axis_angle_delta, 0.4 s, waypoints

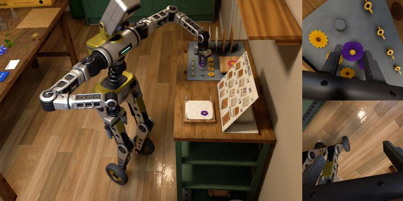R 299 -340 125, 0 0 -100, 0 -100 0, 110. L 359 468 73, 0 0 -100, -96 28 0, 40. Base. Camera 1127 -1038 1253, -48 57 -67, 81 58 -8

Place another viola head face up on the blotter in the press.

right position: 0.0 0.0 0.0
left position: 7.7 -13.4 2.5; rotation: -0.02 0.30 0.95 0.9; gripper: 3.9
base: 0.0 0.0 0.0
